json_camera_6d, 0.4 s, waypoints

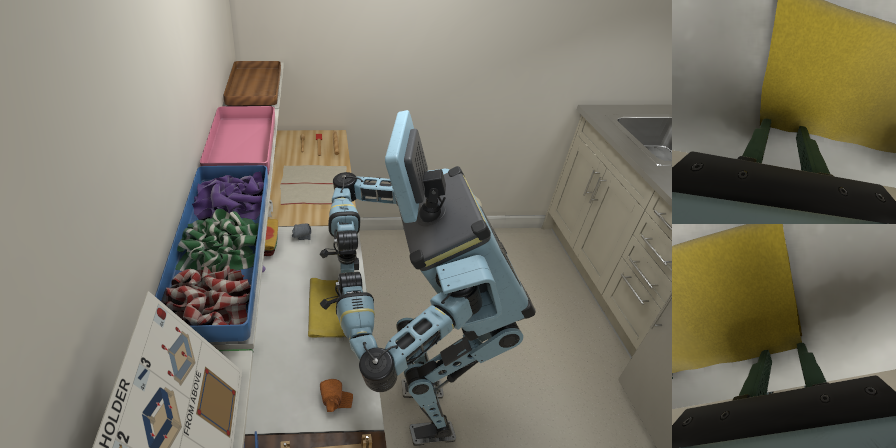R 39 222 1855, 0 79 61, -3 -61 79, 36. L 43 351 1698, -1 78 62, -4 -62 78, 36. Base. Camera 1348, 2 -78 -62
{"right": {"position": [0.039, 0.222, 1.855], "rotation": [-0.999, 0.019, -0.029, -0.035, -0.614, 0.789], "gripper": 0.036}, "left": {"position": [0.043, 0.351, 1.698], "rotation": [-0.999, 0.016, -0.034, -0.037, -0.623, 0.781], "gripper": 0.036}, "base": [0.000, 0.000, 0.000]}

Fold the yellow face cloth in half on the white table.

{"right": {"position": [0.039, 0.225, 1.858], "rotation": [-1.000, 0.014, -0.022, -0.026, -0.614, 0.789], "gripper": 0.036}, "left": {"position": [0.043, 0.354, 1.700], "rotation": [-0.999, 0.020, -0.040, -0.044, -0.623, 0.781], "gripper": 0.036}, "base": [0.000, -0.001, -0.001]}
